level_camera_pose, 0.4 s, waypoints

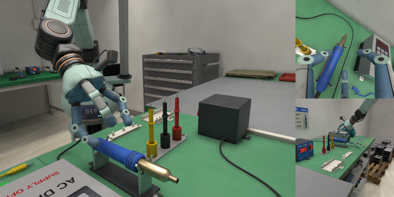R -79 159 379, 56 68 -47, -64 0 -76, 72, tips 0 -44 147, 38 22 147, -38 22 146. Base. Camera 288, -1 26 97, 100 3 0
R480540345556568453436500424072t500500500i500500500m500500500 B500500500

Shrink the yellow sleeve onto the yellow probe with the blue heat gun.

R482557343556568453436500424072t500499500i500500499
